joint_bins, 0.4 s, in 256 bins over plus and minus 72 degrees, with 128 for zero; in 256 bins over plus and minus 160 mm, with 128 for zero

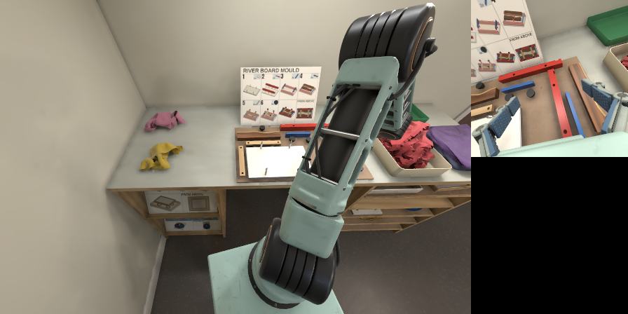R joints 36 40 -32 105 -86 -46 -119, 458 -473 134, 68 -18 -71, -24 -97 2, 138. Torso joints 378. Base. Camera -6 117 669, 62 -15 -77, -24 -97 0

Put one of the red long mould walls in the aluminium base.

133 131 128 126 126 122 126 255 128 128 128 128
